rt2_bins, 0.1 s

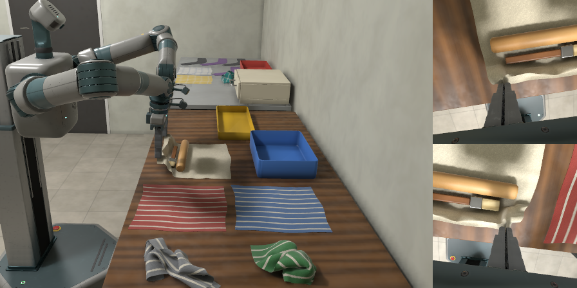R 507 -204 68, -5 0 -100, -1 -100 0, 2. L 506 24 68, -6 1 -100, -2 -100 0, 2. Base. Camera 689 -1604 676, 2 93 -37, 100 -1 2

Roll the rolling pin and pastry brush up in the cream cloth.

0 134 128 129 129 130 129 255 133 128 129 128 130 128 255 128 128 128
